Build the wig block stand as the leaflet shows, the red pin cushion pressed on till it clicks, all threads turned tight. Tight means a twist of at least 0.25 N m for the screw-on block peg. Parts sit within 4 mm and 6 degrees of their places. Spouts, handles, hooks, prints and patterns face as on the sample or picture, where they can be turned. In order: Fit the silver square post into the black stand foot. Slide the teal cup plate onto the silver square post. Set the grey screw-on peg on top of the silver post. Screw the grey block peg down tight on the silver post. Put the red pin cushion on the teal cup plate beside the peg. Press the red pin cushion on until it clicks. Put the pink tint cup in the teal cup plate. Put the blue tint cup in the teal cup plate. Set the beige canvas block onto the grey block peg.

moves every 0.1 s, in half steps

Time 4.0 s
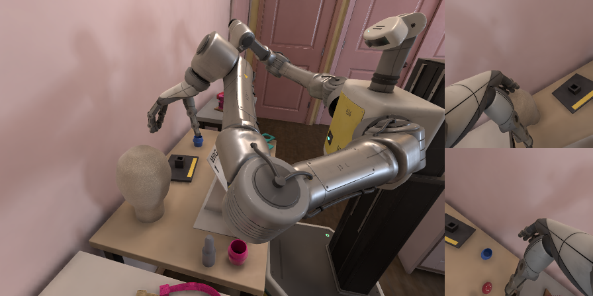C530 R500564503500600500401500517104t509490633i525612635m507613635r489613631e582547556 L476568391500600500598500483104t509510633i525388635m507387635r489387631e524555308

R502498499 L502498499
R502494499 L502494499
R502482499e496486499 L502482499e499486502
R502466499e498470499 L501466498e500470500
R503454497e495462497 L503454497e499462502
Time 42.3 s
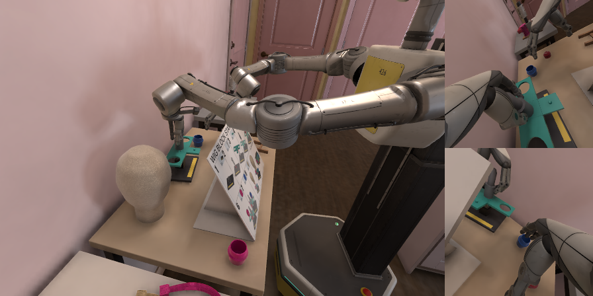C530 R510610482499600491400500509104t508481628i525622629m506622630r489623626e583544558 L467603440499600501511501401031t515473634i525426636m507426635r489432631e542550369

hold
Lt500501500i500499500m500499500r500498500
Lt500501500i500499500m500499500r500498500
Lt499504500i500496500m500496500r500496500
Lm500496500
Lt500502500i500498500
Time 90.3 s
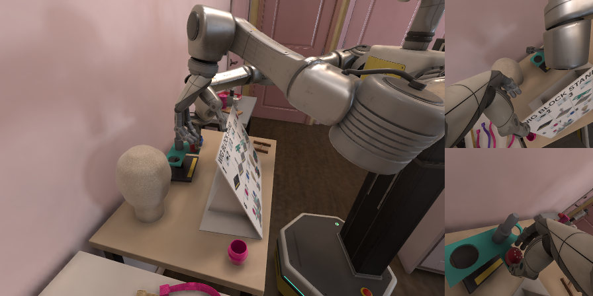C530 R483605439498600501466498594041t514522634i525580636m506579636r489579631e555540474 L499562376545589490587454480069t512492634i525407636m507407635r489406631e561525314

R504478502t501506500i500494500m500495500r500495500
R504486502t501506500i500494500m500495500r500495500
Rt501505500i500494500m500495500r500497500
R502500502t501510498i499494499m500496499
R504502502t500501500i500498500m500499500
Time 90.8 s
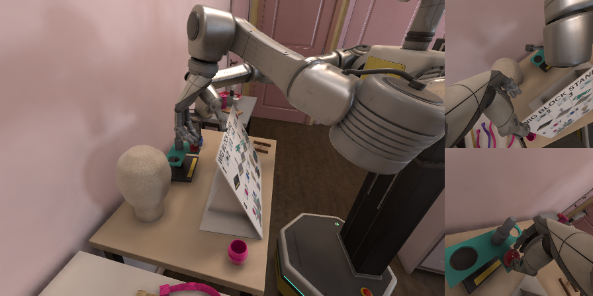C530 R483604439498600501466498594021t516533634i524570635m506571635r489572631e554538474 L499562376545589490587454480069t512492634i525407636m507407635r489406631e560525314

R504504502t500505499i500496499m500498499
R504508504t499497501i501501500m500499500
R504514504
R504516504
R504518504t500499500
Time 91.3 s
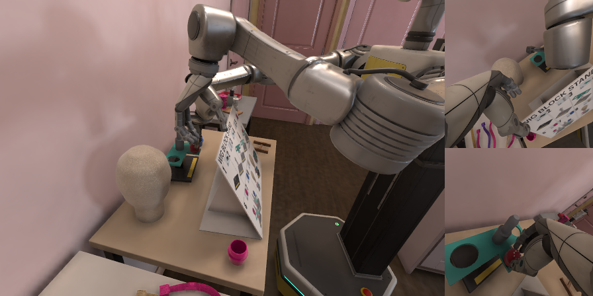C530 R483606439498600501466498594025t515530634i525571635m506571635r489571631e555539474 L499562376544589490587455480069t512492634i525407636m507407635r489406631e560525314

R504522504m501500500
R502524504
R502522504t500503499i499500500r500499500
R502522506t501509498i499497499m500498499r500495500
Rt501509498
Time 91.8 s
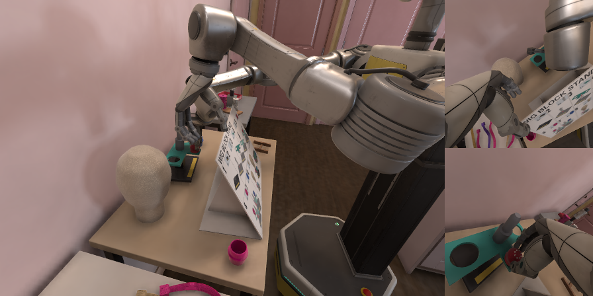C530 R483607439498600501466498594028t515528634i525571635m507572635r489570631e555540474 L500562376544589490587455480069t512492634i525407636m507407635r489406631e560525315

Rt501509499
Rt501509499
Rt501509499
Rt501509499
R502522506t501509499
R502524506t501509499
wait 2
R502510506t500505499i500498500m500499500 L500490496500500502500t501495500i500502499m500503500r500503500
R502498506t500500499i500499500m500499500 L499482486500500506500t501494500i500504499m500505500r500505500
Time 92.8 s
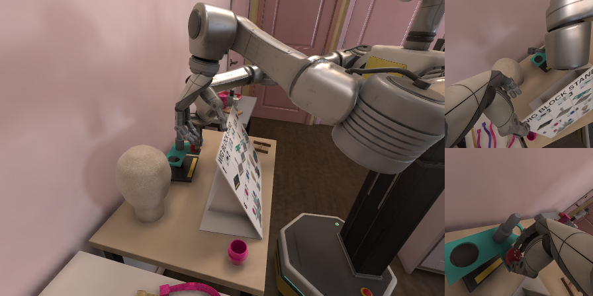C530 R483607439498600501466498594028t515528634i525571634m507572635r489567631e555540474 L499561375543590491587456480065t512490634i525409635m507408635r489408631e561525314

R502496504t500499500i500501500m500501500r500501500 L503492458503500512500t501494500i500505500m500505500r500505500
L507512431503498518500t500499500i500501500m499500500r500504500
Rt500500501i500502500m500502500r500502500 L514536415506498522500t500495500i500503500m500501500
R504494504t500499500i500502500m500502500r500502500 L518552413506498522500t500499500i500501500m500502500
R505470510t499495500i500505500m500506500r500506500 L524568420504498522500t500498500m500501500r500501500
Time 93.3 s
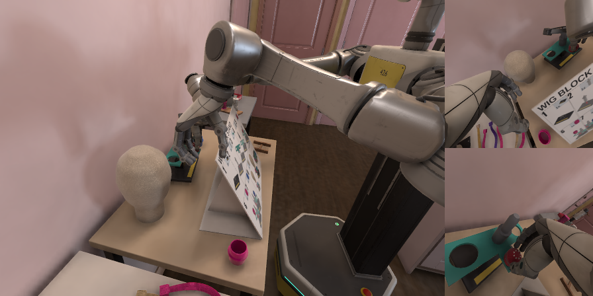C530 R483606439498600501466498594032t514525634i525573634m507574635r489569631e555539474 L501569355527596495594472480056t513484634i525413635m506412635r489413631e576527298

R505444520t499491500i500510501m500510500r500512500 L531576432504496522500t500494500i500504500m500503500
R512454549t499493500r500513500 L540584445503496520500t500500501i500501500m500501500e586508446
R518482581r500510500 L549588456503498518500t500502500m500501500
R519508597i500502500 L552590468503498518500
R517518591 L552592476503498516500
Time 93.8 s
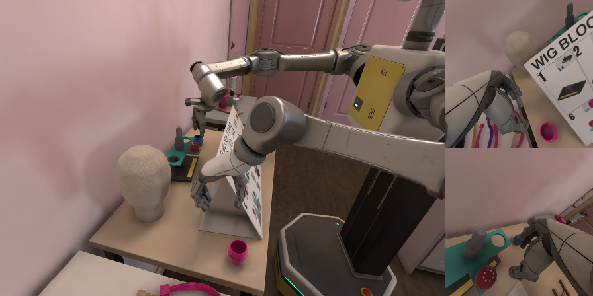C530 R486599454497600501466498594049t513518634i525583635m507584635r489584631e553536494 L510590343511599498598489482055t513484634i525414635m506413635r489413631e599529285

R513518567 L553596482503500512500
R509512541 L551596488503500512500
R505504520 L546592493503498510500
L536584495501498508500
L522562498
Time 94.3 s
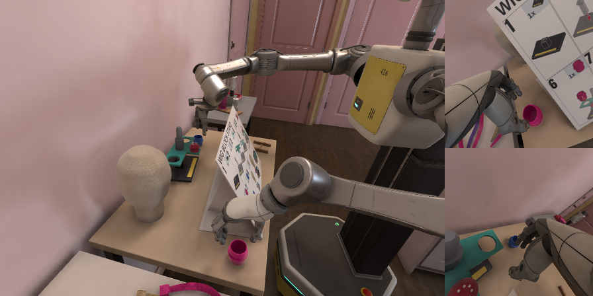C530 R488602464498600501466498594050t513517634i525583635m507584635r489584631e554537504 L522617340501600500598499483055t513485634i525414635m506414635r489413631e611538280

L510538501500500502500
L504516502
hold
hold
hold
L500498502
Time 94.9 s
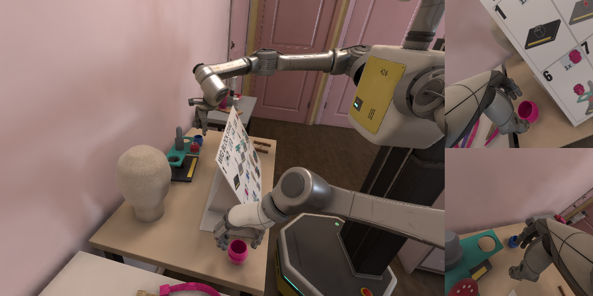C530 R487602464498600501466498594050t513517634i525583635m507584635r489584631e554537504 L523621340500600500598500483055t513485634i525414635m506414635r489413631e612542280

hold
R500500502
hold
hold
hold
L502504502500500502500
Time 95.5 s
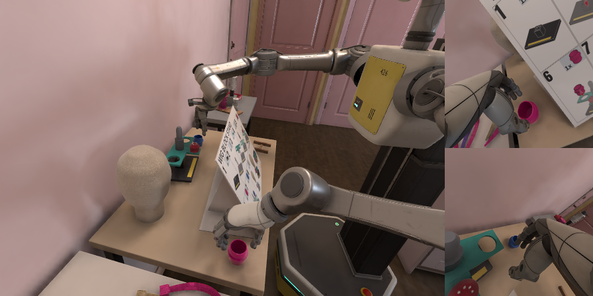C530 R487602464498600501466498594050t513517634i525583635m507584635r489584631e554537503 L522621340500600500598500483055t513485634i525414635m506414635r489413631e612543280

L502510500
L504520500
L504528502t500498500i500501500m500502500r500502500
L504524502t501495500i500505500m500505500r500505500
L502514500t501492500i500508500m500508500r500505500
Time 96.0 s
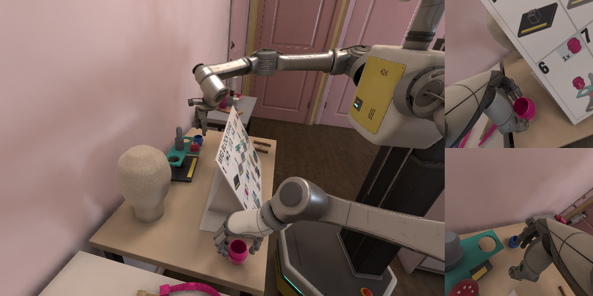C530 R487602464498600501466498594050t513517634i525583635m507584635r489584631e554537503 L523626340500600500598500483052t513483634i525415635m506416635r489415631e613547281

L502504502t501496500i500505500m500505500r500505500
L502502504t500497500i500504500m500505500r500505500
Lt500497500i500504500r500505500
Lt500501500m500503500
Lt500497500i500501500m500500499r500504500
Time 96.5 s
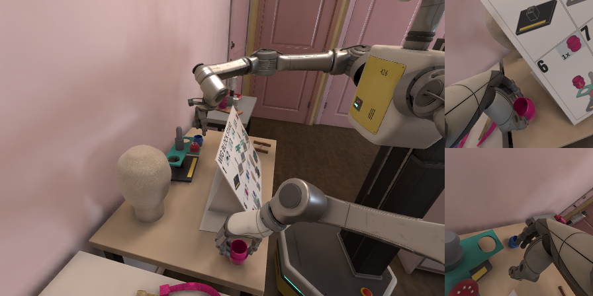C530 R487602464498600501466498594050t513517634i525583635m507584635r489584631e554537503 L523627340500600500598500483041t514479634i525422635m506423635r489423631e613548281

L502496500t500492499i500502499m500501499
L502486500t501488498i500504499m500502499
L500468502t500490498
L486442505500502500500t500490498i499507499m500505499r500502500
L471420508498506500500t500490498
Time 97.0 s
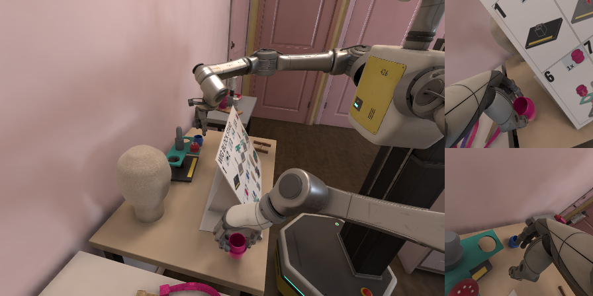C530 R487602464498600501466498594050t513517634i525583635m507584635r489584631e554537503 L520619340500600500598500482039t514477634i525422635m506422635r489427631e612544281

R502498502 L455410513498508500500t500490498
L443406516500510502500t500490498
L439408520500510502500t500490498
L438410525500512500500t500490498e445472520
L436412531500514500500t500490498
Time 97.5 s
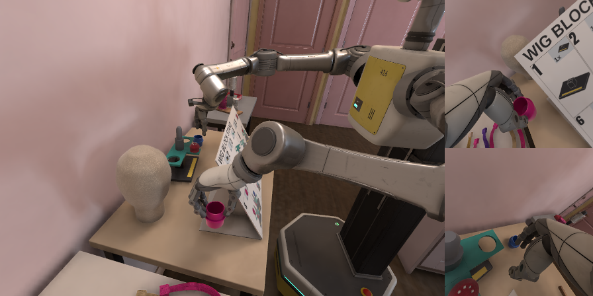C530 R487602464498600501466498594050t513517634i525583635m507584635r489584631e554537503 L504595345500600500596500472039t514477634i525422635m506423635r489428631e601534284

L434412537498516502500t500490498
L437414543498516502500t500490498
L439418546500518502500t500489498
L440422554500520502500t500489498
L442426564498522502500t500489498
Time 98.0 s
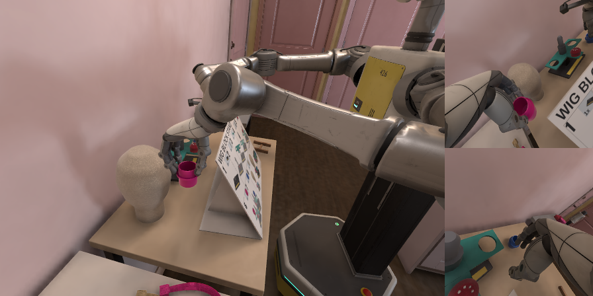C530 R487602464498600501466498594050t513517634i525583635m507584635r489584631e554537503 L487574358499600500590501455039t514477634i525422635m506423635r489428631e584531293

L447434574498526502500t500490498
L452442582500528502500t500490498
L456456591500530502500t500489498
L461468601500532502500t500489498
L470488606498532502500t500489499
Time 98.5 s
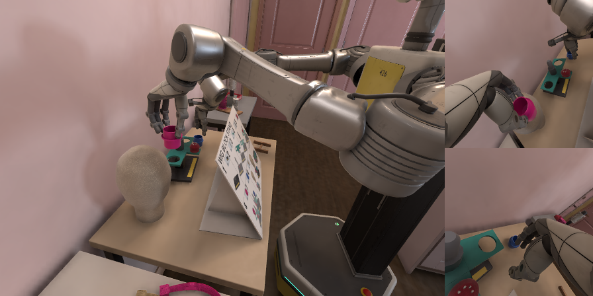C530 R487602464498600501466498594050t513517634i525583635m507584635r489584631e554537503 L474563381498600499574501432039t514477634i525422635m506423635r489428631e564531310

L474506608498532502500t500490499
L479526604500530502500t500489498e446518580
L481542600500530502500t500489498m500504500e454524580
L484556591500528502500t500489498e459528577
L488570585500526502500t500490498m500504499
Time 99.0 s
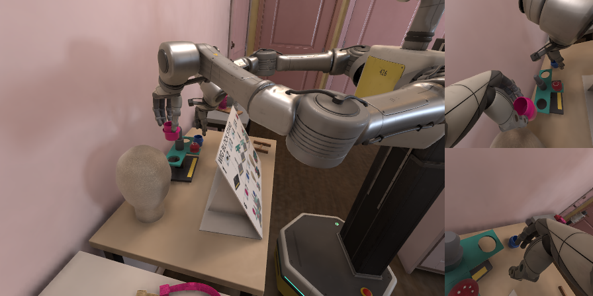C530 R487602464498600501466498594050t513517634i525583635m507584635r489584631e554537503 L468573408498600499552501415039t514477634i525422635m506423636r489428631e550535331

L489580573502524502500t500490498
L492588561502522502500t500490498
L493590545500518502500t500489498
L496584530500514502500t500489498
L499562516500510502500t500489498
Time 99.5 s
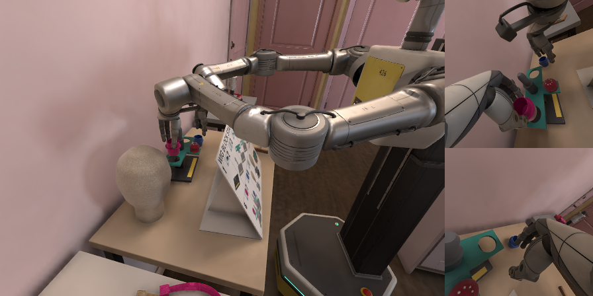C530 R487602464498600501466498594050t513517634i525583635m507584635r489584631e554537503 L465595420497600500537501407039t514477634i525422635m506423635r489428631e546548346

L502536506500506502500t500489498
L504516500t500489498
Lt500489498
L502496502500500500500t500489498
L502496502t500489498
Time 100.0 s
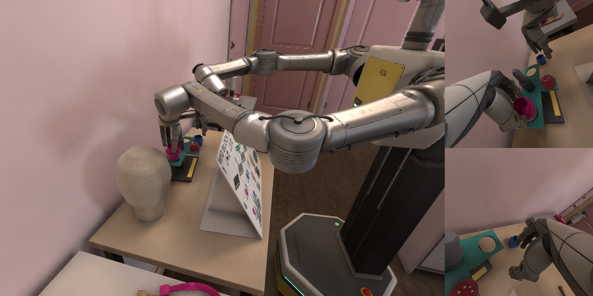C530 R487602464498600501466498594050t513517634i525583635m507584635r489584631e554537503 L465600421497600501534502406039t514477634i525422635m506423635r489428631e546551347

Lt500489498
Lt500489498
Lt500489498
Lt500489498
Lt500489498
L504496502t500489498
Lt500489498
Lt500489498
Lt499489498
Lt499489498
L502500502t499489498
L500506502498500500500t499489498
L500512502t499489498
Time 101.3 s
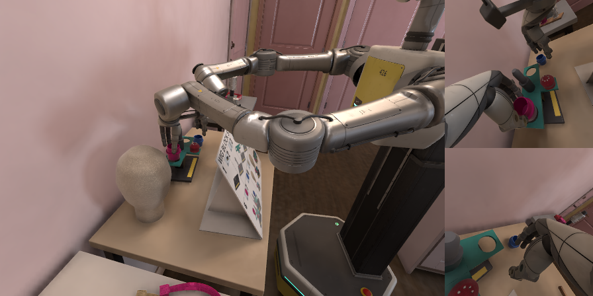C530 R487602464498600501466498594050t513517634i525583635m507584635r489584631e554537503 L465601421497600500534501406039t514477634i525422635m506423635r489428631e546551348

L502514502t499489498
L504516500t499489498
L502520500t499489498
L502524502t499489498
L504524502t499489498
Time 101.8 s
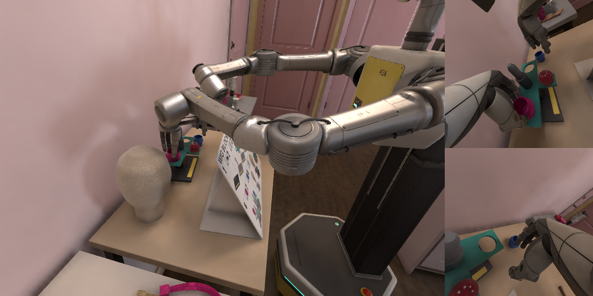C530 R487602464498600501466498594050t513517634i525583635m507584635r489584631e554537503 L465606421497600500534501406039t514477634i525422635m506423635r489428631e546554349

L506516500t499489498
L510504499t499489498
L512496499t499489498
Lt499489498
L504498502t499490498
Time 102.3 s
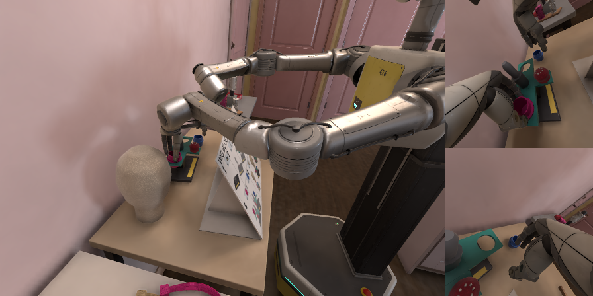C530 R487602464498600501466498594050t513517634i525583635m507584635r489584631e554537503 L466608421497600500534501406039t514477634i525422635m506422635r489428631e547555348

Lt499490498
Lt499490498
L504498500t499490498
Lt499490498
R502492502t500498500i500503500m500503500r500503500 Lt499495499i500503500m500502500
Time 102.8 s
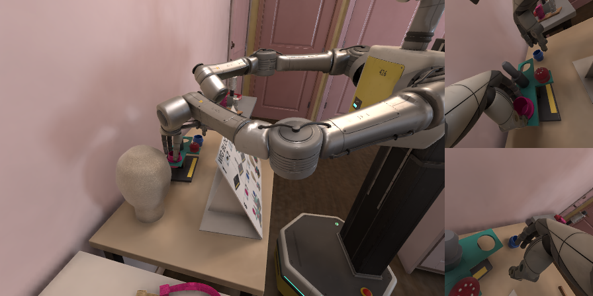C530 R487602464498600501466498594050t513517634i525583635m507584635r489584631e554537503 L466609421497600500534501406039t514477634i525422635m506422635r489428631e547555348

R502482504 Lt500501500i500501500m500501500
R499478518m500502500 L504496500i500499500m500499500r500499500
R493484543
R489504567498500498500 L504490502t500501500i500499500m500499500r500498500
R486526581 L504482502i500499500m500499500r500498500e494486506
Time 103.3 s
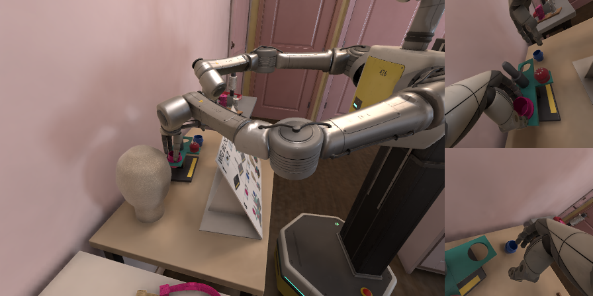C530 R485600472499600501466499594055t513516634i525586635m507586635r489587631e555535509 L466608421497600500534501406042t514478634i525420636m506421636r489427631e547555348

R484544583 L504462498t499505500i500495500m500495500r500495500
R486556581 L505436492t499506500i500494500m500493500r500490500
R489560569500500500500 L514420475r500489500
R492560553 L523418452r500492500
R494550534500500500500 L527424434
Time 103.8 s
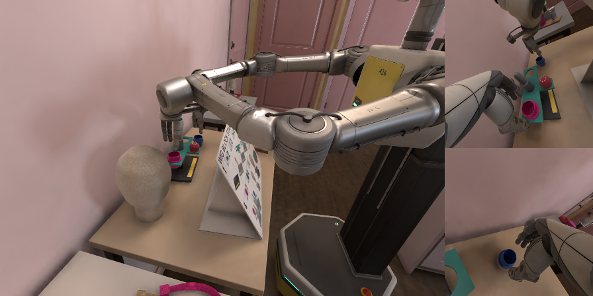C530 R481615491500600500466500594055t513516634i525586635m507586635r489587631e558542518 L469592416496600500534501406055t513484634i525414636m506414636r489414631e548547340

R499536516 L531430422500500498500
R502520504 L533438421
R502506502 L531446428e524468446
L524456442
L517470461
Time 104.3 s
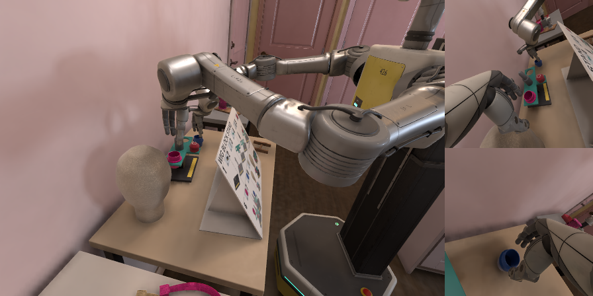C530 R481620494500600500466500594055t513516634i525586635m507586635r489587631e558545518 L476577397496600500534501406055t513485634i525414636m506413636r489413631e555538323

L511484479
R502500500
hold
hold
hold
hold
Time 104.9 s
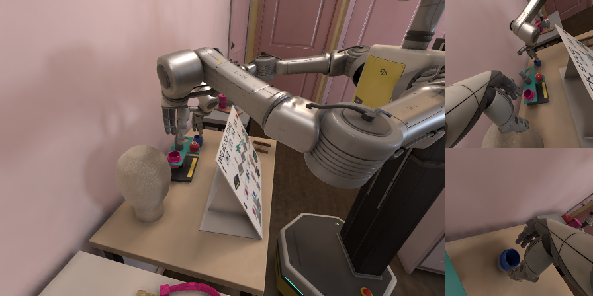C530 R481621493500600500466500594055t513516634i525586635m507586635r489587631e558545518 L477575394497600500534501406055t513485634i525414636m506413636r489413631e556537321

R502502502
R502510502
R504522502
R504528500t500502500i500498500m500499500r500498500
R504524500t501505500i500495500m500495500r500495500
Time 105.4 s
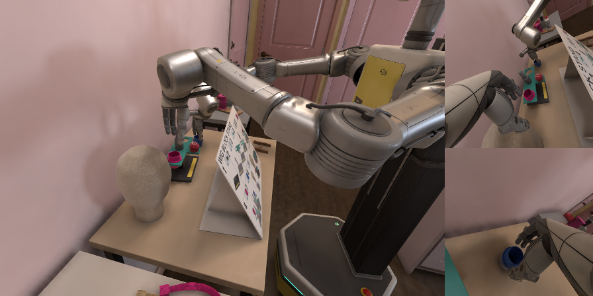C530 R481625493500600500466500594054t513516634i525586635m507586635r489587631e559547517 L477575394497600500534500406055t513485634i525414636m506413636r489413631e556537321

R502514502498500500500t501505500m500492500r500492500
R502504502t501504500i500495500m500495500r500495500
R504500502t501504500i500495500m500495500r500495500
Ri500495500m500496500
R502500502t500499500i499500500m499500500r500497500
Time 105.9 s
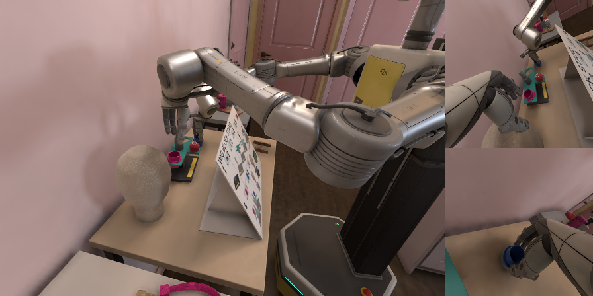C530 R481627494500600500466500594041t514521634i525578635m507578635r489577631e559548517 L477575394497600500534500406055t513485634i525414636m506413636r489413631e556537321

Rt500504500i499499500r500496500
R502498500t501509498i499497499m500499499r500497500
R502488500t501512498i500494499m500497499
R502474500t500510498
R499452492t500510499i500492499m500495500r500499500
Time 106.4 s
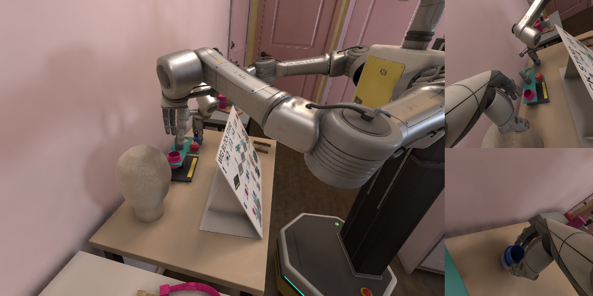C530 R481624493500600500466500594039t514523634i525578635m506579635r489574631e559547517 L477575394497600500534500406055t513485634i525414636m506413636r489413631e556538321

R495432480t500510499
R489420465t500510498m500495499r500498500 L504498500
R484418451t500511498r500499500
R480420441502500498500t500511498
R477428435t500511498
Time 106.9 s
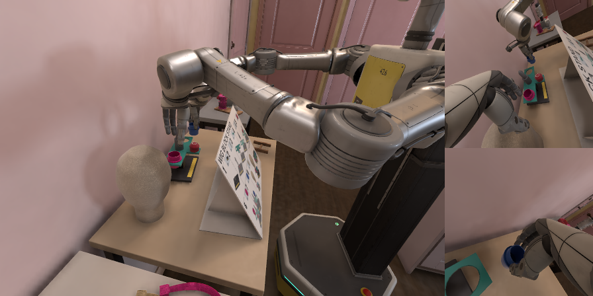C530 R476603481501600500466500594038t514523634i525577635m506578635r489572631e555536509 L477575394497600500534500406055t513485634i525414636m506413636r489413631e556538321

R475444426t500511498
R472460418t500511498
R474482420t500511498
R481500431t500511498
R489512457t500511498
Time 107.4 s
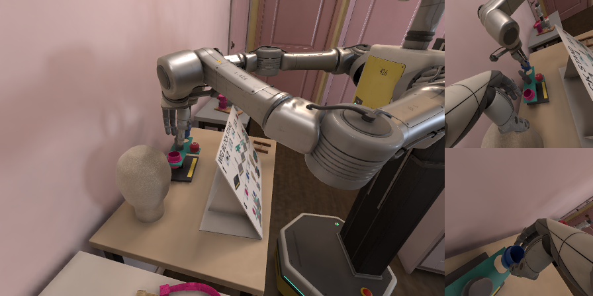C530 R469597462502600500466500594038t514523634i526577635m506578635r489572631e553532481 L477575393497600500534501406055t513485634i525414636m506413636r489413631e556538321

R499516482t500511498
R504512498t500511498
R504504502t500511498
Rt500511498
Rt500511498
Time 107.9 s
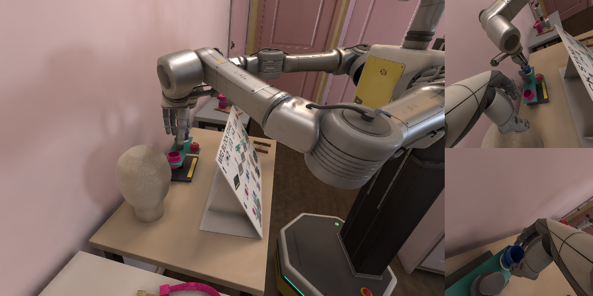C530 R468600459501600500466500594038t514523634i526577635m506578635r489572631e554534475 L477575394497600500534500406055t513485634i525414636m506413636r489413631e556537321

Rt500511498
Rt500511498
Rt500511498
R506498504t500511498
R508498503t500511498
R510498505t500511498
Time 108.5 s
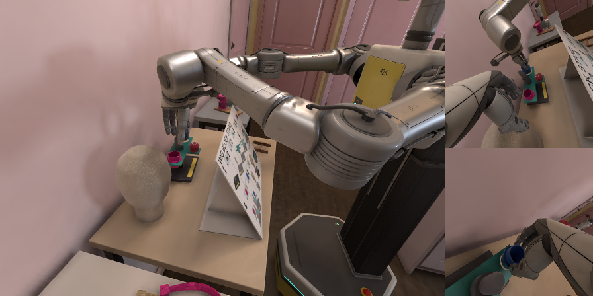C530 R468600459501600500466500594038t514523634i526577635m506578635r489572631e554534476 L477575394497600500534501406055t513485634i525414636m506413636r489413631e556538321

Rt500511498
Rt500511498
R506496502t500511498
Rt500511498
R506498502t500511498
R506504504500500502500t500511498
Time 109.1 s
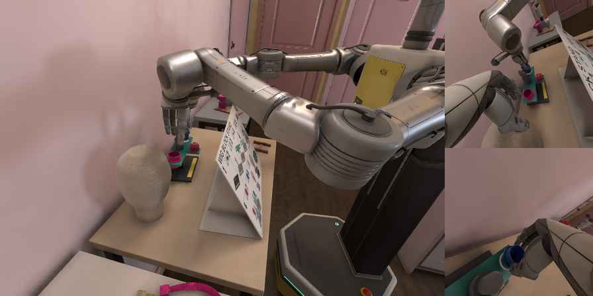C530 R469600460501600500466500594038t514523634i526577635m506578635r489572631e554534477 L477575394497600500534501406055t513485634i525414636m506413636r489413631e556538321

R506510504t500511498
R506512504t500511498
R506516504t500511498
R506520502t500511498
R506522502t500511498
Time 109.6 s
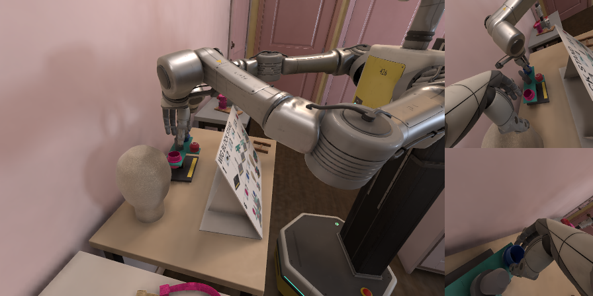C530 R469605460500600500466500594038t514523634i526577635m506578635r489572631e554536476 L477575394497600500534500406055t513485634i525414636m506413636r489413631e556538321

R506522504t500511498
R504516504t500511498
Rt500511498
Rt500511498
Rt500511498
Rt500511498
Rt500511498
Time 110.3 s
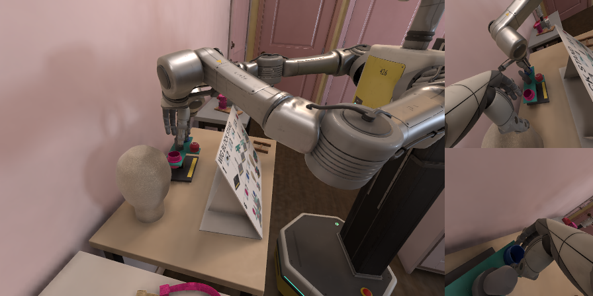C530 R468609460500600500466500594038t514523634i526577635m506578635r489572631e555538474 L477575394497600500534501406055t513485634i525414636m506413636r489413631e556538321

Rt500511498
Rt500511498
Rt500511498
Rt500511498
Rt500511498
Rt500511498
Rt500509498i499495499m500497499 L502496502
R506496502t500504500i500498500m500499500 L502488500500496500500
R506494502t500499500i500501500m500501500 L500478496502492498500
Rr500501500 L488468479503480492500
R508494503i500501500m500501500r500502500 L473462460505468488500
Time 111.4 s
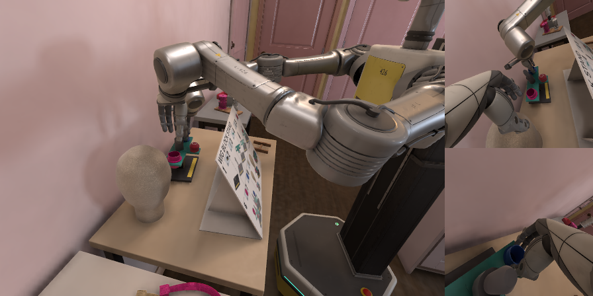C530 R469608460500600500466500594042t514521634i526579636m506579636r489573631e555538474 L475571390502600501544500410055t513485634i525414636m506413636r489413631e556536320

R506488504t500499500i500501500m500501500r500502500 L458466439509456483500
R506476504t500498500i500502500m500502500r500503500 L448474421513448481500
R506452502498498502500t499495500i500506500m500505500r500507500 L446484414517446481500
R504428502496496506500t499495500i500507500m500506500r500511500 L443492410519444483500
R498412500495492510500i499505500r500510500e493464547 L448510414521444484500e496502504
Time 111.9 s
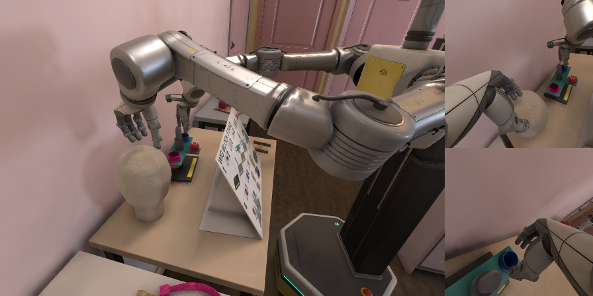C530 R468597459497600499464500593053t513516634i526585636m506585636r489583631e553533481 L461566369515597521581500441055t513485634i525414636m506413636r489413631e557533320

R489402493493486515500 L452528415523444486500
R482412475489480521500 L456552423525446488500
R479430457486472525500 L463572432525450490500
R477462437484466525500 L474592450524456494500
R480494421482462525500 L484600469522462496500
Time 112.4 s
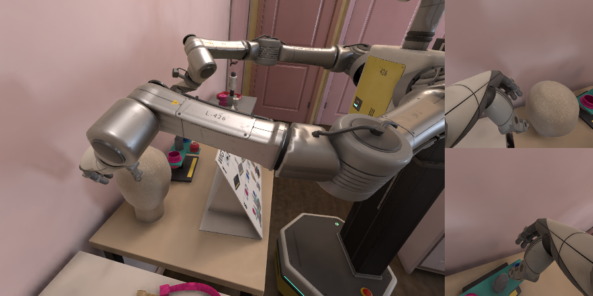C530 R462579447478596485442500582055t513516634i525586636m506586636r489587631e553524493 L450584353509587548598499483055t513485634i525414636m506413636r489413631e558541318

R488520411480460524500 L493596488518470499500
R491534408479462520500 L498586506514478501500e510550501
R496544410481464517500 L503562516508486501500
R498548410483464515500 L507538518504492502500
R500550412483464511500 L507516514
